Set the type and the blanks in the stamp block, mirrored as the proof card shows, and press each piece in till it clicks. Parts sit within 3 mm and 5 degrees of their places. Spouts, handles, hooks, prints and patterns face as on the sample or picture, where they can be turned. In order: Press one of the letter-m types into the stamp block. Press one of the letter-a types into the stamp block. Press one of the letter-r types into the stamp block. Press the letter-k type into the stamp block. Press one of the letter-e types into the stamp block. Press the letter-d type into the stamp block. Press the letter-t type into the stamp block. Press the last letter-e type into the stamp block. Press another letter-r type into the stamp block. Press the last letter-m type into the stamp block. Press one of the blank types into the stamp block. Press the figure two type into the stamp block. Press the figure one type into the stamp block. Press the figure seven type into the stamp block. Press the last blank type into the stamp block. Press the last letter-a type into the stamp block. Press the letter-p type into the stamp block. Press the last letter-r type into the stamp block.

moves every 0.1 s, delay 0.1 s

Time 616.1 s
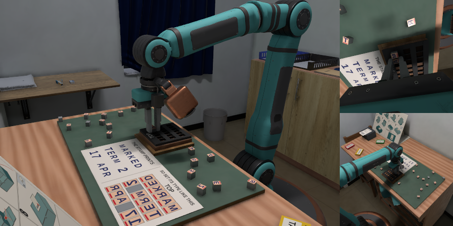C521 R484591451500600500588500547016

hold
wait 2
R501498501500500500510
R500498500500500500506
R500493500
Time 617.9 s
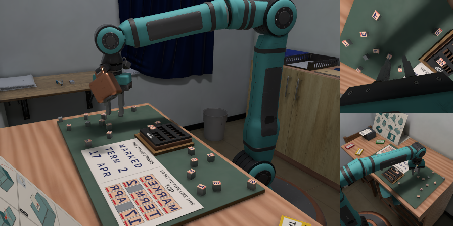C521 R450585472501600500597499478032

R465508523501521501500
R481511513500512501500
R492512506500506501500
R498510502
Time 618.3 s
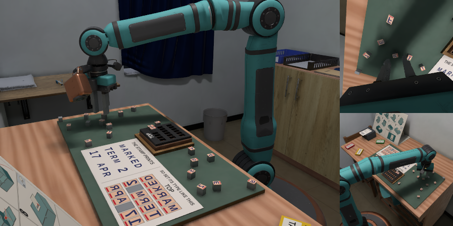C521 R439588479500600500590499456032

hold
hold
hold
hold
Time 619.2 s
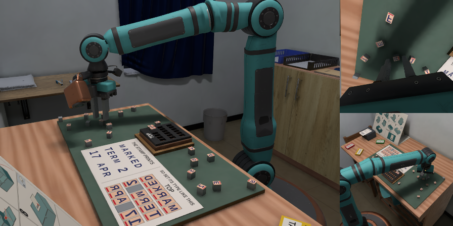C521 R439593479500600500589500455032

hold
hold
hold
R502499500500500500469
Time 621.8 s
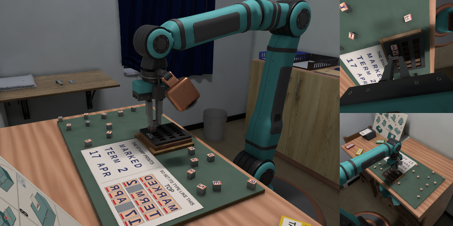C521 R485585448500600501589500545016

hold
hold
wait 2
R501503500
R501508500
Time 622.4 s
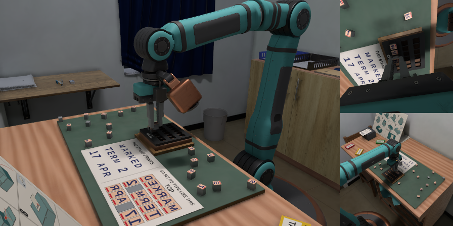C521 R486586448500600500588500547016

R501511500
R501511500
R501512501
R501513501
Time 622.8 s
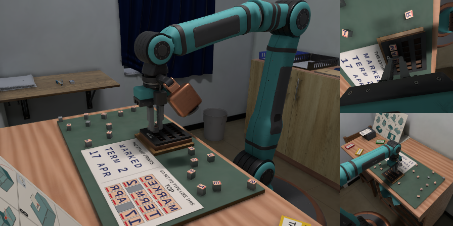C521 R486589447500600500589500547016

R500513501
R500510500
R500504500
R501499500
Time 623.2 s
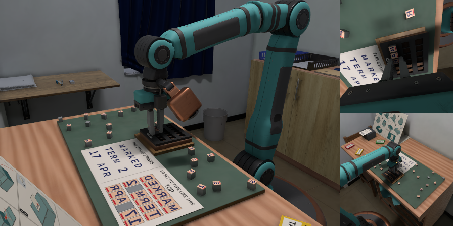C521 R486591447500600500589500547016

R501498500
hold
hold
R501497501
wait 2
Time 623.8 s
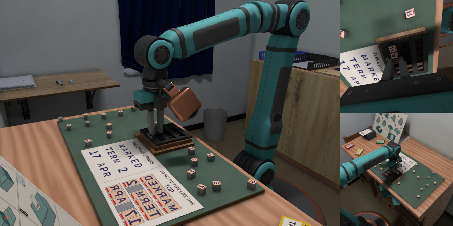C521 R486591447500600500588500547016

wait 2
R500498500
hold
R500504500
R501510501
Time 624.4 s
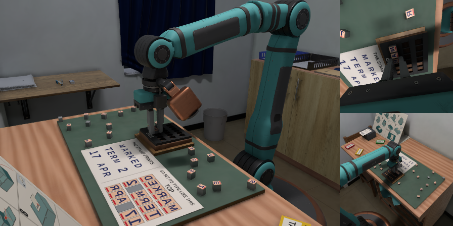C521 R486591447500600500589500547016

R501510501
hold
R501504501
R501499501
R501498501
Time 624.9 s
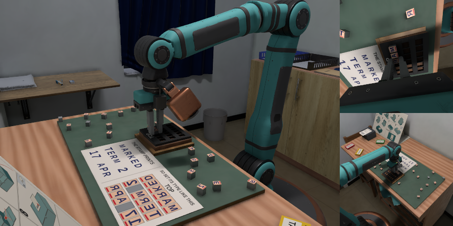C521 R486591447500600500588500547016

R501497501
hold
hold
hold
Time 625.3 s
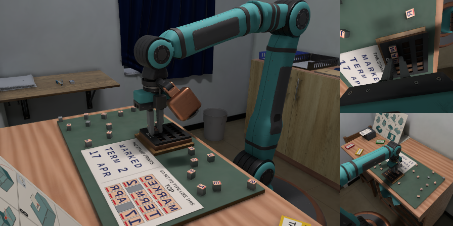C521 R486591447500600500589500547016

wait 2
R501505501
R501511501
R501512501
hold
R501506500
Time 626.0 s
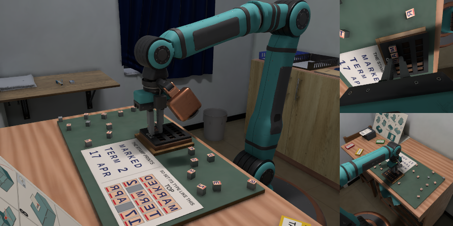C521 R486591447500600500589500547016

R501500500
R501499501
hold
hold
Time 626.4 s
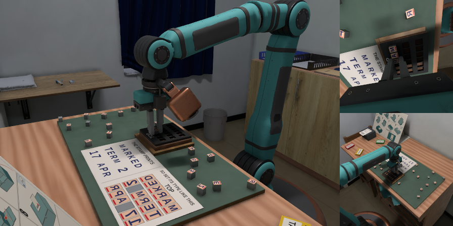C521 R486591447500600500589500547016

hold
R501499501500500501510
R501499501500500501506
hold
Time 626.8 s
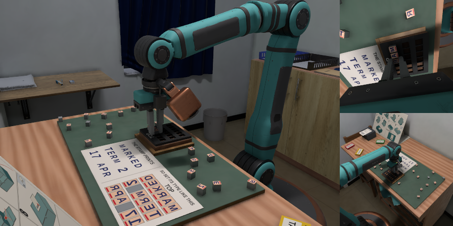C521 R486591447500600500589500547025

R501499500500500500500
R501496500
R501490500
R496485502500503500500
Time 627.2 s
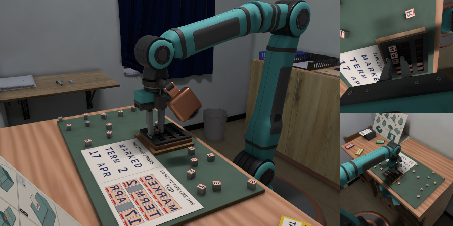C521 R486591447500600500589500547022

R489483504500508500500
R474485509500519500510
R455489514500532500500
R437493520500545500500
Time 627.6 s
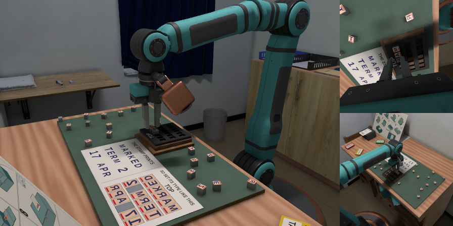C521 R482586449500600500593500537022

R423495524500554500500
R416498526500559500500
R413498528500562501500
R412499528501563501500
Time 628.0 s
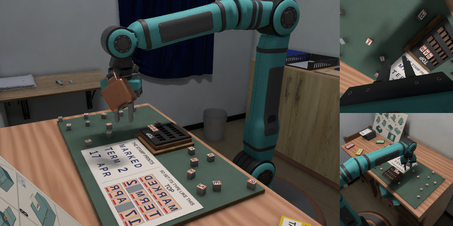C521 R459585455501600499598499482032

R411499529501563501500
R413500528501562501500
R417501526501559501500
R430503522501551501500
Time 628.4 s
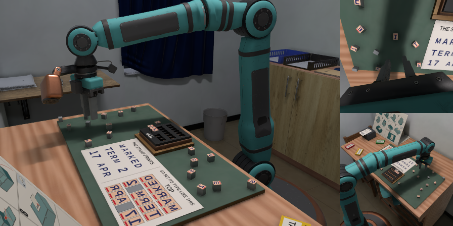C521 R431585464501600500565499424032

R447505517501538501500
R466509511500525501500
R483512506
R493511503
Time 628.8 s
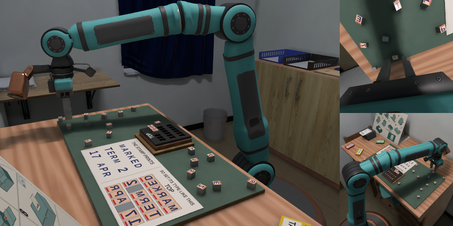C521 R415587469501600500529499404032

R499507501
hold
hold
hold
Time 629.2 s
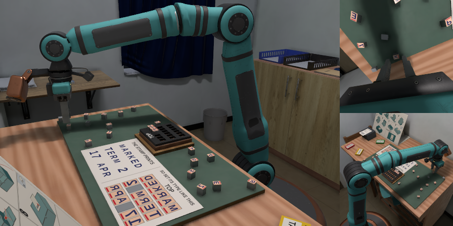C521 R413590470500600500527500404032

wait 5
R502506500500501500500
R502512500
R502516500
R501515500
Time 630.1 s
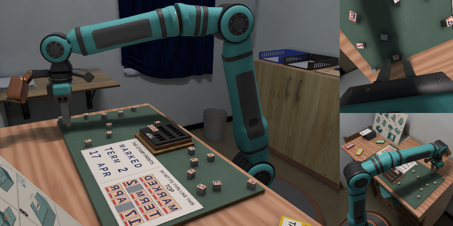C521 R414592470500600500526500403032

R501510500
hold
hold
hold
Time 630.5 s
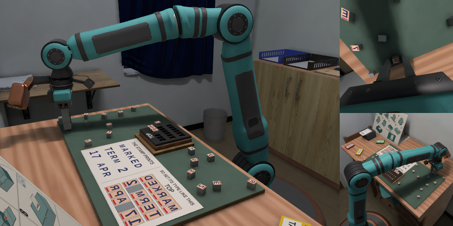C521 R413596470500600500526500403032

R502499500500500500469
hold
hold
hold
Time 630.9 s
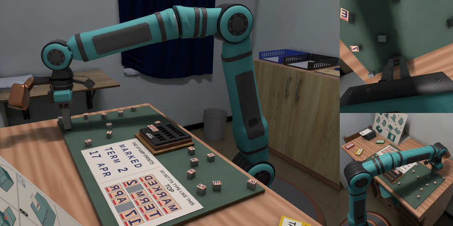C521 R414596470500600500526500403016

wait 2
R501490500
R502482500
R509471498500495501500
R519465494500488501500
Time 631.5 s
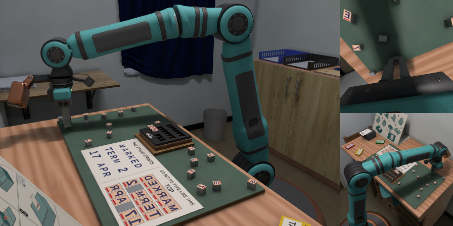C521 R414594470500600500526500403016

R538465487500474501500
R557471481500461500500
R574481475500450500500
R585489472500443500500
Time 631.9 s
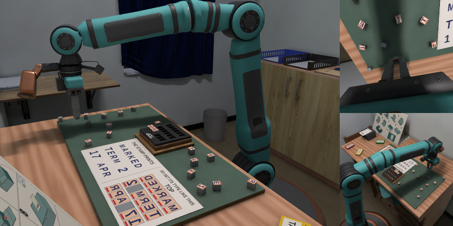C521 R428583465499600500557500418016

R590495470500439499500
R593498469500437499500
R593499469500436499500
R593499469500437499500
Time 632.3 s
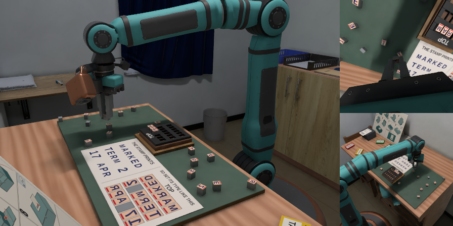C521 R452582456499600500593501463016

R589500471500439499500
R582502473500444499500
R566505478500455499500
R548507484499468499500
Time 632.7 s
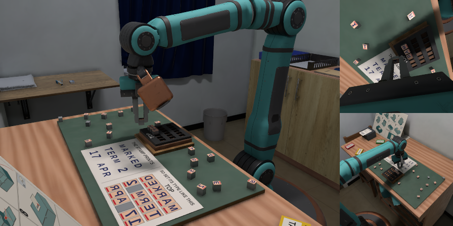C521 R478582447499600501597501526016

R528508491499481499500
R514507496
R505505499
hold
